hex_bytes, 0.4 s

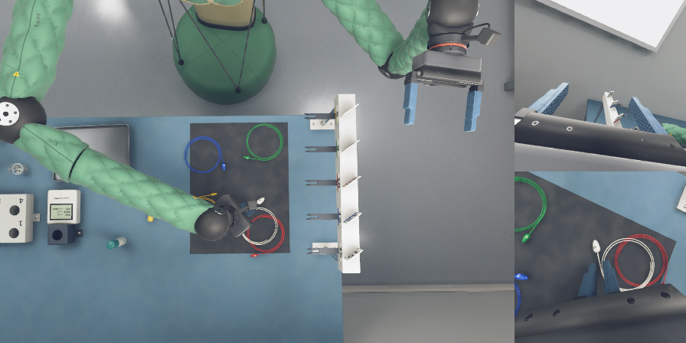R -25 1109 -43, 41 90 13, 59 -15 -79, 13. L 342 676 136, -9 7 -99, -99 -11 9, 110. Camera 1152, 0 100 6, 100 0 0

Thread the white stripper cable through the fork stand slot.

7D57FA86F8148067E2E22800800800800800800000
